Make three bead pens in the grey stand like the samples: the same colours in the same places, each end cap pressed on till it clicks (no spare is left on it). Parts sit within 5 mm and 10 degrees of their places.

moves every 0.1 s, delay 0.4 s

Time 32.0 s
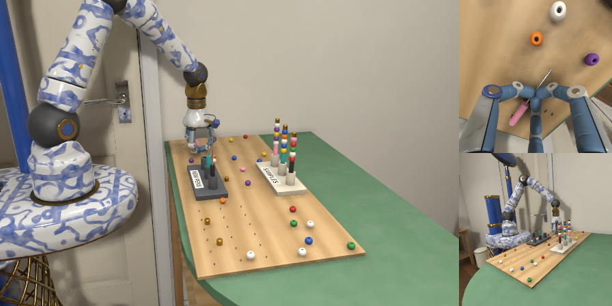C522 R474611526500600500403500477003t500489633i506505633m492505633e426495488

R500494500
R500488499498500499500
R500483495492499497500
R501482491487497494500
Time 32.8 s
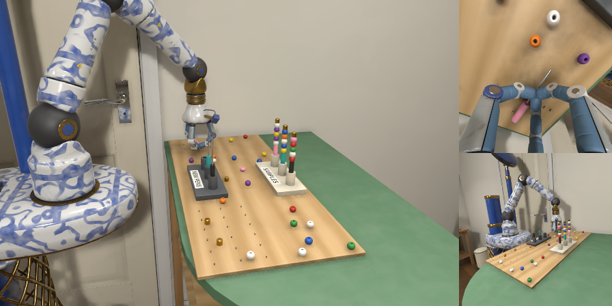C522 R474606525503600493403501476000t500491632i507504632m494504632e422493488

R502484485483496491500
R502484484483497491500
R503484484482497492500
R503485485482496492500
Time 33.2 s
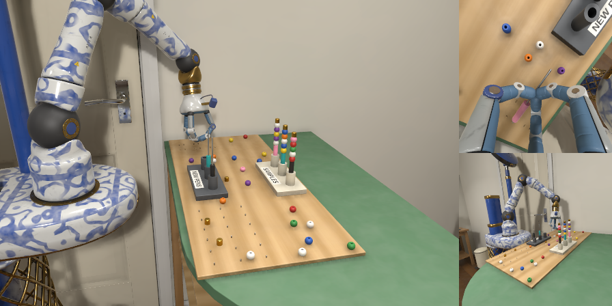C522 R476598518515595471405506469000t500491632i507504632m494504632e416493491

R503485485483496492500
R502485484483496492500
R502485483483496492500
R502486484483497492500
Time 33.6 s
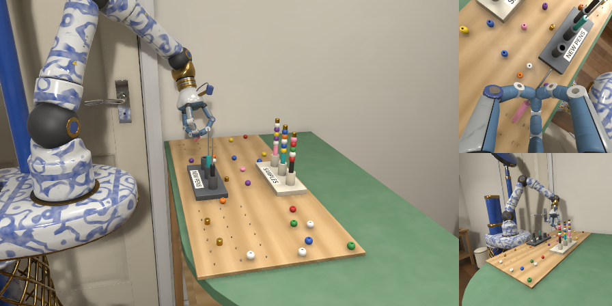C522 R477592512527584453407509464000t500491632i507504632m494504632e413493493

R503486483483497491500
R503486483483496492500
R502486483483496492500e490506511
R502486483483497492500
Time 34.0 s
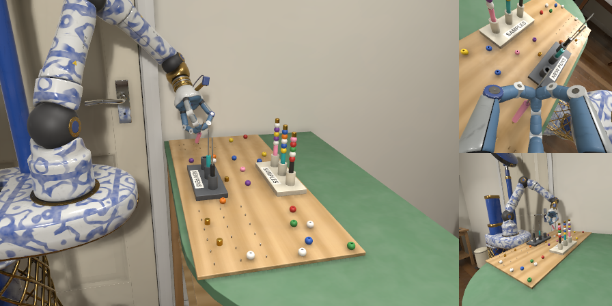C522 R479585505539567437411510456000t500491632i507504632m494504632e410495496

R502487483483496492500
R503487482483496492500
R503488481483496491500
R503489482484496492500
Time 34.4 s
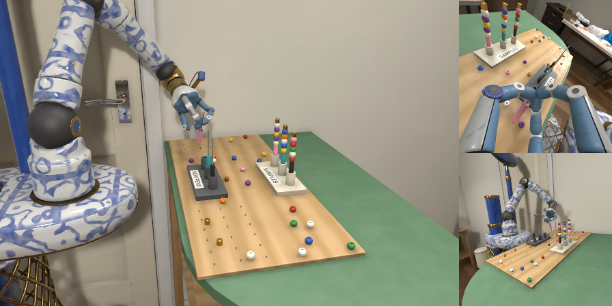C522 R480579497549545426415509449000t500491632i507504632m494504632e407497500

R502492484486497493500
R502495486488498494500
hold
R501500497497499499500
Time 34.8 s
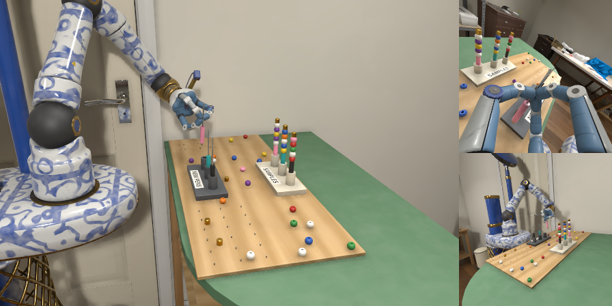C522 R482572488558517421419505441000t500491632i507504632m494504632e404500505

R500500499
R500500500500500500500
R499501500
R499508500
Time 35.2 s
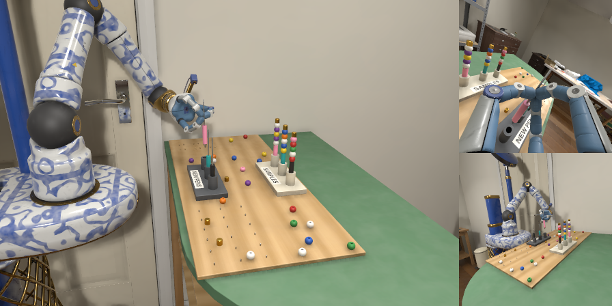C522 R483570484561502421421503439000t500491632i507504632m494504632e403503509

R499515501
R500517501e500513514
R500516500
R500514500
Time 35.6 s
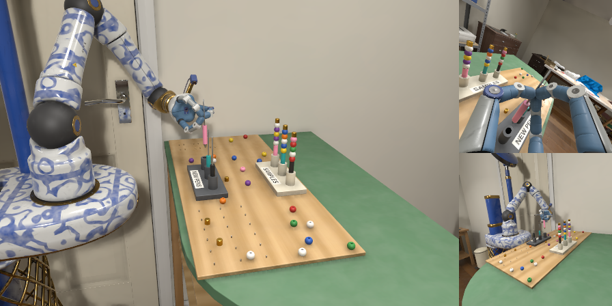C522 R483570484561501421421502439000t500491632i507504632m494504632e403503509

R500514500
R501513499
R501513499
R501512499
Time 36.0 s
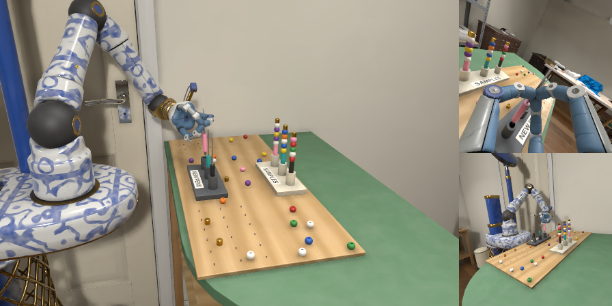C522 R482577484561501421421502439000t500491632i507504632m494504632e404509515

R501510500
R500506500
hold
hold
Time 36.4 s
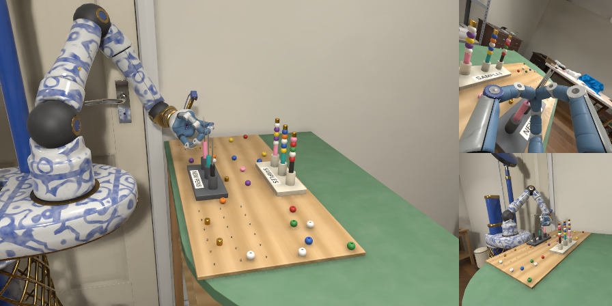C522 R483582484561501421421502439000t500491632i507504632m494504632e405512517

hold
hold
R500500500t500499499i501500498m500499498
Rt500491500i508504500m492504500
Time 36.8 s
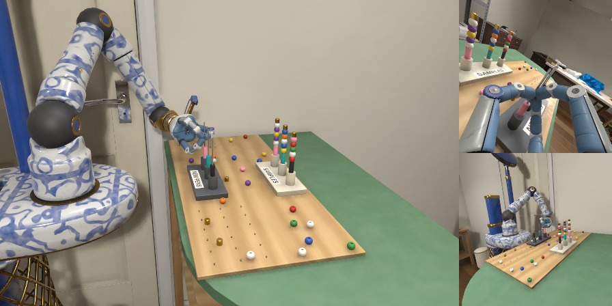C522 R483585484561502421421502439000t500491632i507504632m494504632e405514519

Rt500486502i513507501m487507501
Rt500487501m487507501
R499500501t500493500
R494498507m496502500
R490496513501501500500
